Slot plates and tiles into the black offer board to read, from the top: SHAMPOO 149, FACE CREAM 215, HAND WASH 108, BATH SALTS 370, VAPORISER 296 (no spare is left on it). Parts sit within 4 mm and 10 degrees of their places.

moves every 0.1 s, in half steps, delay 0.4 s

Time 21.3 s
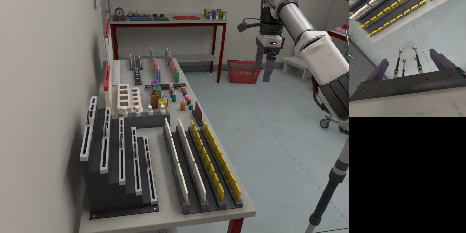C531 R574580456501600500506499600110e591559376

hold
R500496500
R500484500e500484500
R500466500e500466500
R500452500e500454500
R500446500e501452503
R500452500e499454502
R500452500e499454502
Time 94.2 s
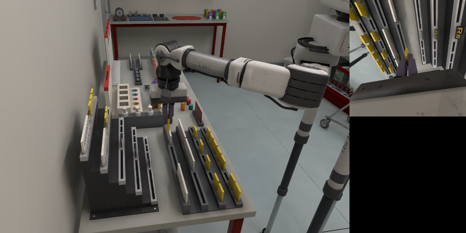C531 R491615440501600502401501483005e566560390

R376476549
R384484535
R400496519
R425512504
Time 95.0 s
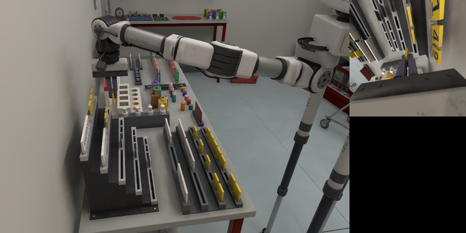C531 R446606459501600503401501483005e532562436

R501512498
R500506500
R500504500
hold
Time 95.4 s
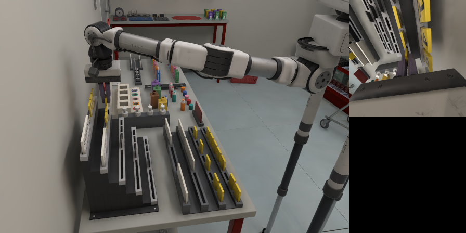C531 R443611458500600502401500483005e531565439

hold
hold
R500506500
R500512500500498500500
R500514500
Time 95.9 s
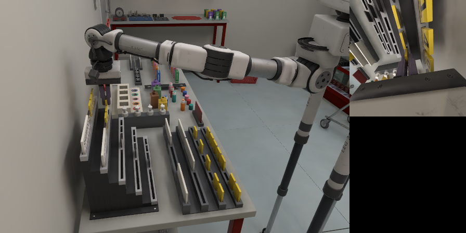C531 R443612458500600502401500483005e531565438

R500514500
R500516500
R501520498
R500514500
hold
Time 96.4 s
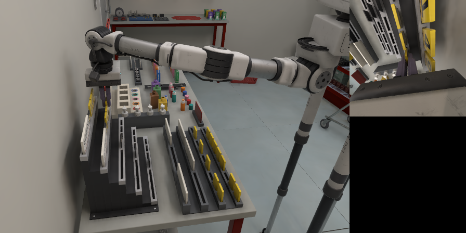C531 R443614458500600502402500482005e531566438

R500502500
hold
R500502500500500500519
hold
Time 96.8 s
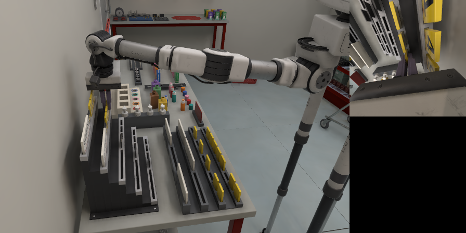C531 R443617458500600502402500482005e531567437

hold
hold
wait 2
R500496500
R500476500
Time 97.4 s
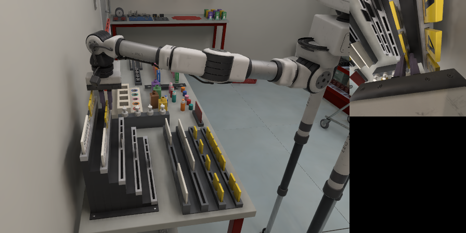C531 R443617458500600502402500482024e531568437

R502452501
R511436504
R527440507
R551472510
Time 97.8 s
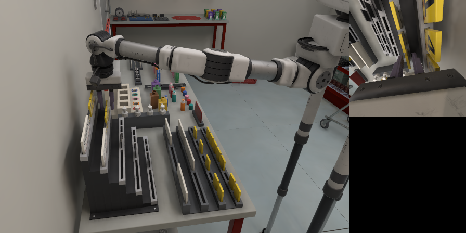C531 R443616458500600502402500482024e531567437

R575512515
R591540518
R598554522
R603562524
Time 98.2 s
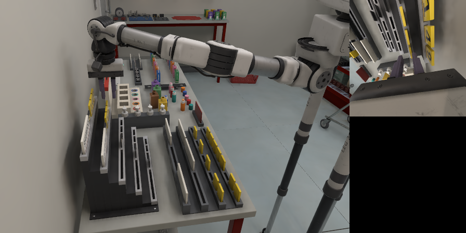C531 R449605459500600502402500482024e534561432

R606566523
R604570522
R602574524
R592574521
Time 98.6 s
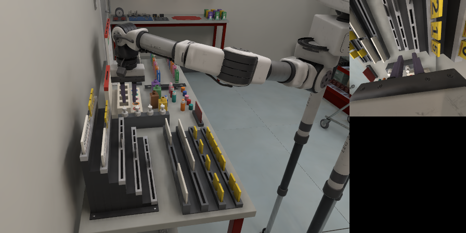C531 R468615463499600501402500482024e543561413

R578568518
R559558512
R539550508
R522540505
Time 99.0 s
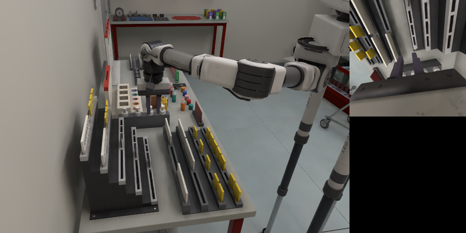C531 R488629467500600501402500482024e551565402

R508526502
R502516501
hold
hold
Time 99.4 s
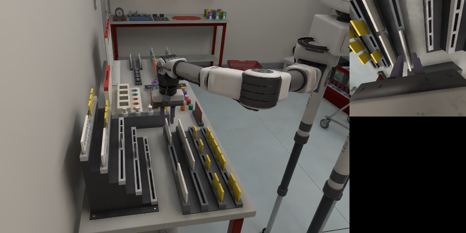C531 R497640469500600501402500482024e553569399

hold
R500518500
R500536500
R500538500500502500500
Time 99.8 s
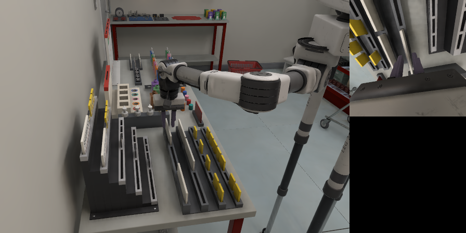C531 R497642469500600501402500482024e553570399

R500526500
R500512500
hold
hold
R500500500500500500476
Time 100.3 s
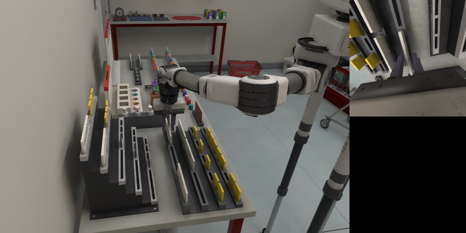C531 R497647469500600501402500482024e552573399

hold
hold
hold
hold
hold
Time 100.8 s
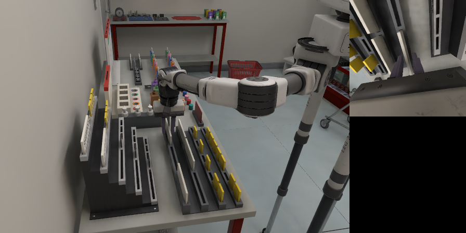C531 R497648469500600501402500482024e552573399

hold
hold
R500480500
R497460495
R493448470
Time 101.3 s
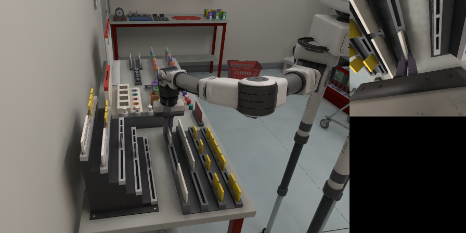C531 R497648469500600501402500482005e552573399

R485450441
R478452411
R474454397
R470456390
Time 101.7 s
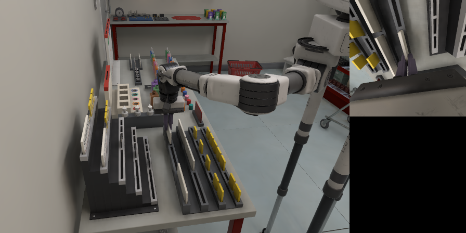C531 R496642467500600501402500483005e554570398

R466458389
R464460388
R463462390
R461462391
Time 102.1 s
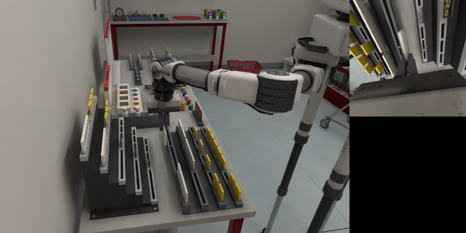C531 R491632447500600501402500483005e562566392

R457464392
R449464396
R440466404
R432474430
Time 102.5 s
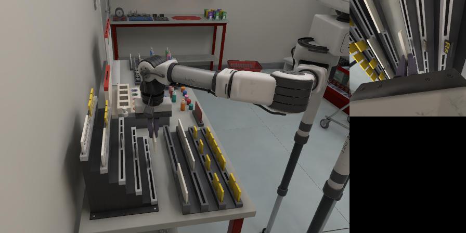C531 R484624425500600502401500483005e567564389

R429488459498500499500
R444510484
R464526495
R484532499
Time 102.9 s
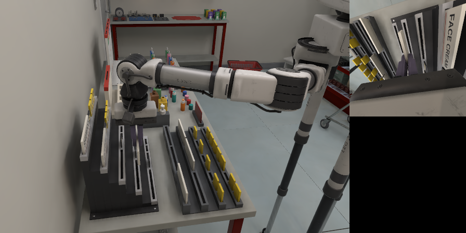C531 R472618406500600503402500483005e561564393

R494526500
R499518502
R499510502
R500506500
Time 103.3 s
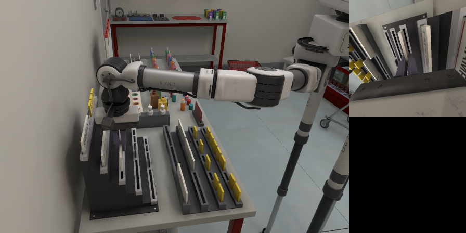C531 R464621404500600502402500483005e554567399

R500504500
hold
hold
hold
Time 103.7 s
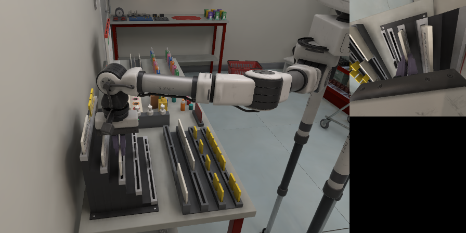C531 R464624404500600502402500483005e554569399

R502506501
R502510501
R500514500
R500514500
R500516500
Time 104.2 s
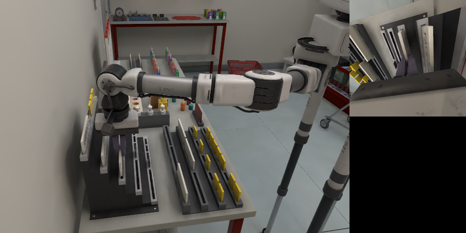C531 R464624404500600502402500483005e554569398

R500516500
R500512500
hold
hold
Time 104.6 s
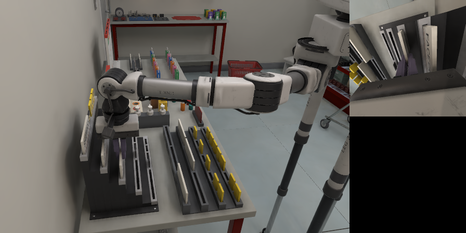C531 R464628404500600502402500483005e554570398

R500502500500498500519
hold
hold
hold
hold
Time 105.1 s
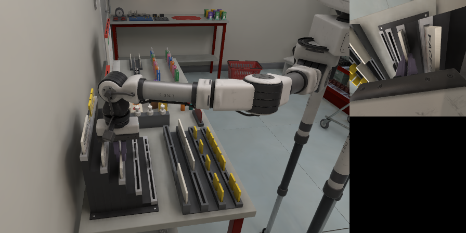C531 R464629404500600502402500483005e554571398

hold
R500486500
R500464500
R507446504
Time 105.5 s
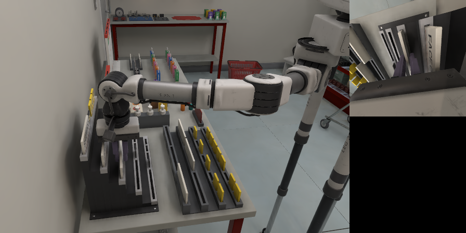C531 R464629404500600502402500482024e554571398

R520442509
R549460518
R581492528
R606518538
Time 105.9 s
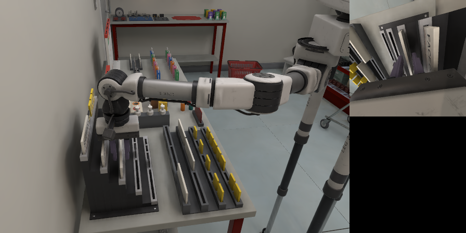C531 R464625404500600502402500482024e554568398

R613526540
R615530542
R615532542
R613534542
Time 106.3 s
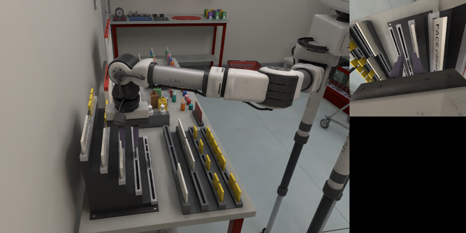C531 R476619408500600501402500482024e567564389

R613536542
R611540541
R609546539
R597548537
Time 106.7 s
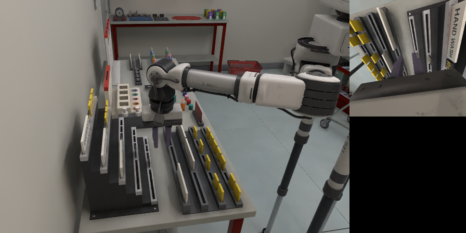C531 R499625416500600501402500482024e584563380

R582550532
R560548523
R538544514e519526491
R518536508
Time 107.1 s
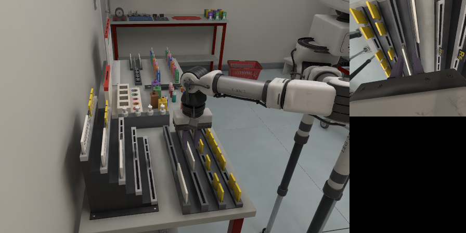C531 R521634424500600500402500482024e598564375

R508526502
R502514501
R500506500
hold
